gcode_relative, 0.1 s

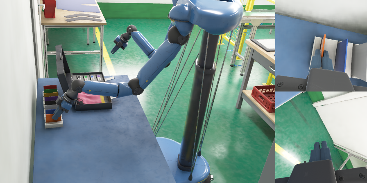R 522 -340 140, 57 0 -82, 82 0 57, 4. L 690 450 58, 53 22 -82, 39 -92 0, 6. Base. Camera 139 1868 1102, 7 -86 -50, -99 -12 8

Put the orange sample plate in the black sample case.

T1 G91 G1 X0.0 Y0.0 Z0.0 A0.0 B0.0 C0.0 S7.2
T2 G91 G1 X0.1 Y0.1 Z3.2 A0.0 B0.0 C0.0 S5.2
